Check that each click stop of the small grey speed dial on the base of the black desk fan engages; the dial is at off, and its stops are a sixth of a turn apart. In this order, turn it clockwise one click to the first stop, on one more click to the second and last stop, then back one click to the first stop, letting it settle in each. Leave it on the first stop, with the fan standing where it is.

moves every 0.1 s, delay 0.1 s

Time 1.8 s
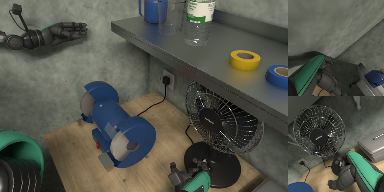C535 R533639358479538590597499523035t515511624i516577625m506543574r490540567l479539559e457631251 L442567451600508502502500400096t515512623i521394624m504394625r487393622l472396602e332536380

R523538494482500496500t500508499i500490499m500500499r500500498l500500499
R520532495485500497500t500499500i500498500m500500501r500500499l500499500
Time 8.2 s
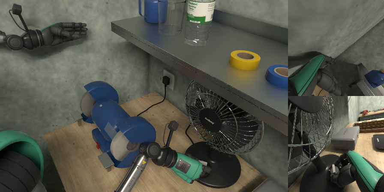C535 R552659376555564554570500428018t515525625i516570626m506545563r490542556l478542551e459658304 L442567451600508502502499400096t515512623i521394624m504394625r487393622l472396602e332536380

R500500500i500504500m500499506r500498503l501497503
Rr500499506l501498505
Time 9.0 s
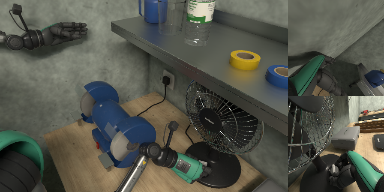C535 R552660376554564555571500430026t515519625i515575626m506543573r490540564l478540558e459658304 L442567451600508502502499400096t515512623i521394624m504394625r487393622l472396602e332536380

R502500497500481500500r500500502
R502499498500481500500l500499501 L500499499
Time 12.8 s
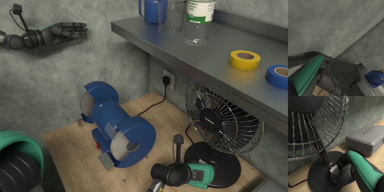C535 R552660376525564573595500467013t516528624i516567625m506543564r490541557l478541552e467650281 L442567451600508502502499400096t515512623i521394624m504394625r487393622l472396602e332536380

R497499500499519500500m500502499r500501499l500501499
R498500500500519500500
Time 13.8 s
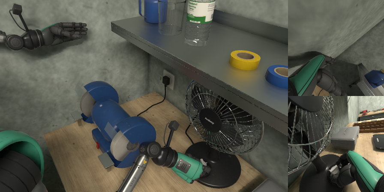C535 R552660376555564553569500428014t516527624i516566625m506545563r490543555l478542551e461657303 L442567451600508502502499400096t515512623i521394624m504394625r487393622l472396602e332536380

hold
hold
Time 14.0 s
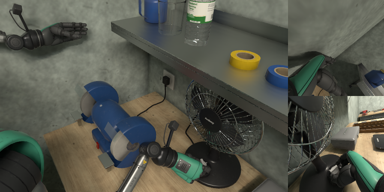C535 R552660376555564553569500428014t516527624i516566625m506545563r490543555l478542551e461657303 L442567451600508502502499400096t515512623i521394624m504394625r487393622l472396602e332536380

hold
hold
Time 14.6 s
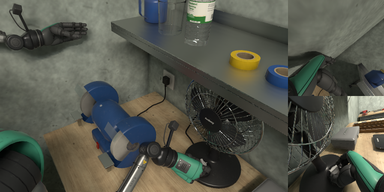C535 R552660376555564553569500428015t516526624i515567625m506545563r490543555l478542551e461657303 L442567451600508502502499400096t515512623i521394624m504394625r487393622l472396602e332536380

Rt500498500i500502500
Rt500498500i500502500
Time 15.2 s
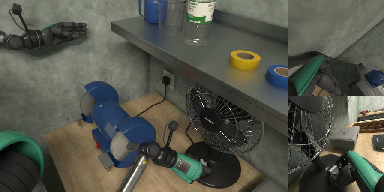C535 R552660376555564553570500428022t516521624i515572625m506545565r490543556l478542551e461657302 L442567451600508502502499400096t515512623i521394624m504394625r487393622l472396602e332536380

Rt499498500m500500506r500498507l501498506
Rm500499505
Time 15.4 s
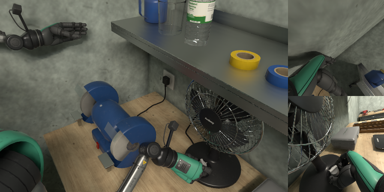C535 R552659376555564553570500428025t516520624i515575625m506545569r490541561l478540555e461657302 L442567451600508502502499400096t515512623i521394624m504394625r487393622l472396602e332536380

Rm500499504r500499505l501499504
Rm500499503r500500502
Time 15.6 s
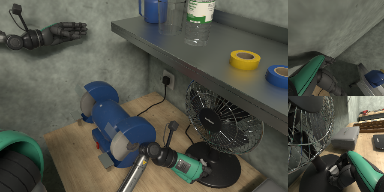C535 R552659376555564553570500428025t515519624i515575625m506544572r490540564l478539558e461657302 L442567451600508502502499400096t515512623i521394624m504394625r487393622l472396602e332536380

hold
Rr500500501
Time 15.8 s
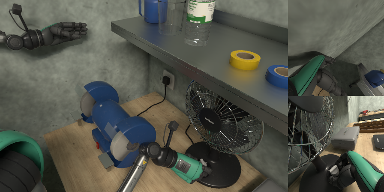C535 R552660376555564553570500428025t515519624i515575625m506543574r490540566l479539559e461657302 L442567451600508502502499400096t515512623i521394624m504394625r487393622l472396602e332536380

hold
hold
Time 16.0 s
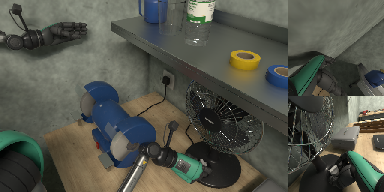C535 R552659376555564553570500428025t515519624i515575625m506543574r490540566l479539559e461657302 L442567451600508502502499400096t515512623i521394624m504394625r487393622l472396602e332536380

hold
hold
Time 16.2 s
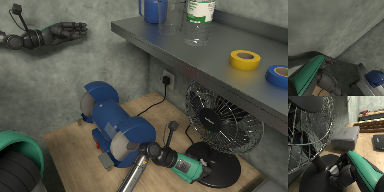C535 R552659376555564553570500428025t515519624i515575625m506543574r490540566l479539559e461657302 L442567451600508502502499400096t515512623i521394624m504394625r487393622l472396602e332536380

hold
Rt500502500i500498500
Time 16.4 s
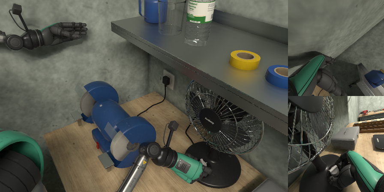C535 R552659376555564553570500428025t515519624i515575625m506543574r490540566l479539559e461657302 L442567451600508502502499400096t515512623i521394624m504394625r487393622l472396602e332536380

Rt500508500i500492500
Rt500512500i500488500
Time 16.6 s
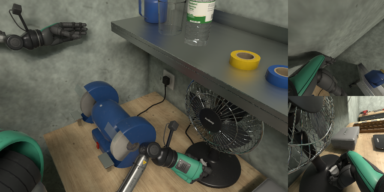C535 R552659376555564553570500428024t515520624i515574625m506543574r490540566l479539559e461657302 L442567451600508502502499400096t515512623i521394624m504394625r487393622l472396602e332536380

Rt500506500i500494500
Rt500505499i500495499m500500499r500500499
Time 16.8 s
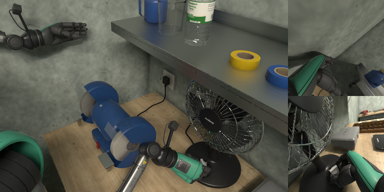C535 R552659376555564553570500428015t515526625i515568626m506543574r490540566l479539559e461657302 L442567451600508502502499400096t515512623i521394624m504394625r487393622l472396602e332536380

Rt501508497i501491497m500500497r500500497l500501498
R500500500500499500500t501512496i502488496l501500497
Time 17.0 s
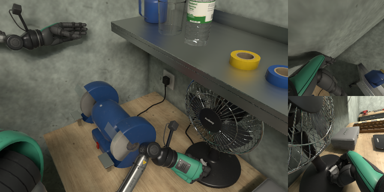C535 R552659376555564553570500428014t515526624i515567626m506543574r490540566l479539559e461657302 L442567451600508502502499400096t515512623i521394624m504394625r487393622l472396602e332536380

R501500499500493500500t501512497m500500497r500500497l501501497
R501500499500486500500t501513497i502488497m500500497r500500497l501501497
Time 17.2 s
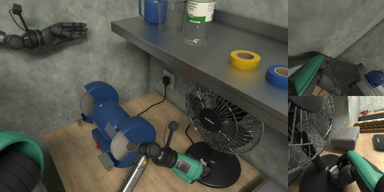C535 R552660376554564554571500429013t515527624i516567625m507543572r490540564l479539557e461657302 L442567451600508502502499400096t515512623i521394624m504394625r487393622l472396602e332536380

R502499498500481500500i501488497m500500497r500500497
R502499498500480500500m500500497r500500497l500500498e508491468
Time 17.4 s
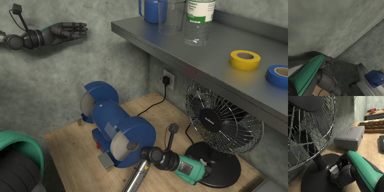C535 R552660376547565560579500438013t515527624i516567625m507543570r490540562l479540556e461657298 L442567451600508502502499400096t515512623i521394624m504394625r487393622l472396602e332536380

R503500498501481500500t500511498m500500497r500500497l500500498
R502500498501481500500
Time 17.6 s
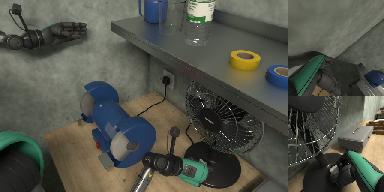C535 R552660376538565566587500450013t515527624i515567625m507543568r490540560l479540554e463655292 L442567451600508502502500400096t515512623i521394624m504394625r487393622l472396602e332536380

R502500498500481500500t501512497m500500497r500501497l500501498
R502500499500481500500
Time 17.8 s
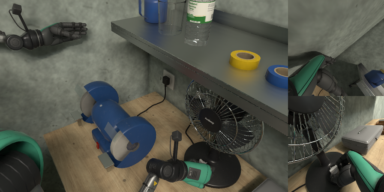C535 R552660376529564571593500463013t515527624i515567625m507543567r490540559l479540553e465652286 L442567451600508502502499400096t515512623i521394624m504394625r487393622l472396602e332536380

R502500499500481500500m500500497l500501498e519479471
R503500499500481500500
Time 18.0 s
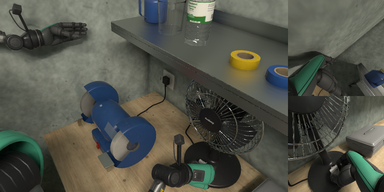C535 R552660376518564574597500476013t515527624i515567625m507543565r490541557l478541552e468649280 L442567451600508502502499400096t515512623i521394624m504394625r487393622l472396602e332536380

R503500499500481500500m500501498r500501499l500501499
R502500500500481500500
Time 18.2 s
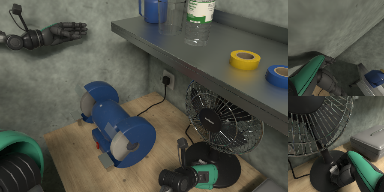C535 R552660376508565576599500490013t515527624i515567625m507543564r490541557l478541551e472644275 L442567451600508502502500400096t515512623i521394624m504394625r487393622l472396602e332536380

R502500500500481500500
R502500500500481500500m500501500r500502499
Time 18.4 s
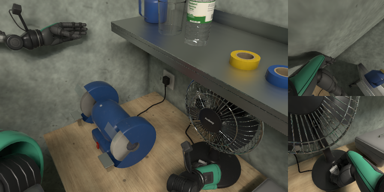C535 R552660376497565576600500504013t515528624i515567625m507544563r490541556l478542551e477638270 L442567451600508502502500400096t515512623i521394624m504394625r487393622l472396602e332536380

R502499500501484500500e526462488
R501499501501489500500
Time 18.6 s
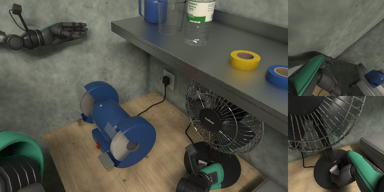C535 R552660375487565575599500517013t515527624i515567625m507545563r490542556l478542551e483630266 L442567451600508502502500400096t515512623i521394624m504394625r487393622l472396602e332536380

R501499501500494501500
hold
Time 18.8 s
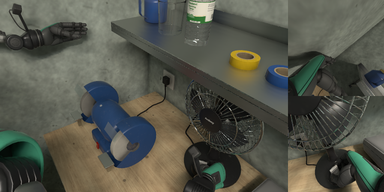C535 R552660376482564574597500524014t515527624i515567625m507545563r490543556l478542551e487624265 L442567451600508502502500400096t515512623i521394624m504394625r487393622l472396602e332536380

R500499500500500500500
hold
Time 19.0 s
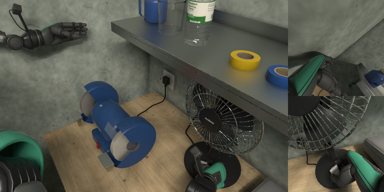C535 R552660375481564574597500525014t515527624i515567625m507545563r490543556l478542551e488622265 L442567451600508502502500400096t515512623i521394624m504394625r487393622l472396602e332536380

hold
hold
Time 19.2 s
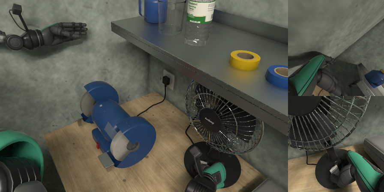C535 R552660376481564574597500525014t515527624i515567625m507545563r490543556l478542551e488622265 L442567451600508502502499400096t515512623i521394624m504394625r487393622l472396602e332536380

hold
hold
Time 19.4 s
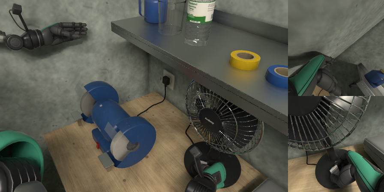C535 R552660375481564574597500524014t515527624i515567625m507545563r490543556l478542551e488622265 L442567451600508502502500400096t515512623i521394624m504394625r487393622l472396602e332536380

hold
hold
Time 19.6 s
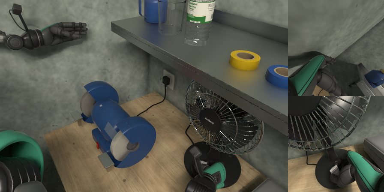C535 R552660376481564574597500524014t515527624i515567625m507545563r490543556l478542551e488622265 L442567451600508502502500400096t515512623i521394624m504394625r487393622l472396602e332536380

Rt501511497
Rt500505499i501494499
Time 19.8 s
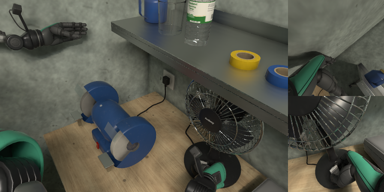C535 R552660376481564574597500524014t515527624i515567625m507545563r490543556l478542551e488622265 L442567451600508502502500400096t515512623i521394624m504394625r487393622l472396602e332536380

Rt500499500i500501500
hold
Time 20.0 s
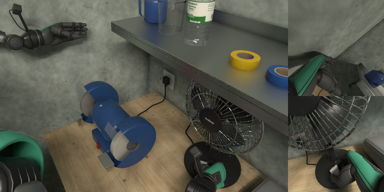C535 R552660376481564574597500524014t515527624i515567625m507545563r490543556l478542551e488622265 L442567451600508502502500400096t515512623i521394624m504394625r487393622l472396602e332536380

Rt500499500i500502500
Rt500498500i500502500
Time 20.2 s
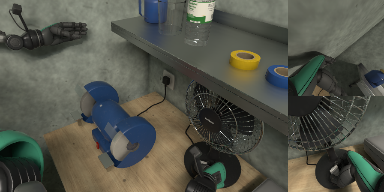C535 R552660376481564574597500524016t514525624i515568625m507545563r490543556l478542551e488622265 L442567451600508502502500400096t515512623i521394624m504394625r487393622l472396602e332536380

Rt500497500i500503500
Rt500493500i500506500m500499504r500499502l500500502
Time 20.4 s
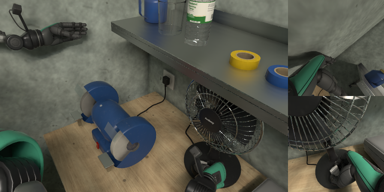C535 R552660376481564574597500524018t514525624i515570625m507545563r490543556l478542551e488622265 L442567451600508502502499400096t515512623i521394624m504394625r487393622l472396602e332536380

Rm500498507r500498506l501498505
Rm500498508r500498504l500498503
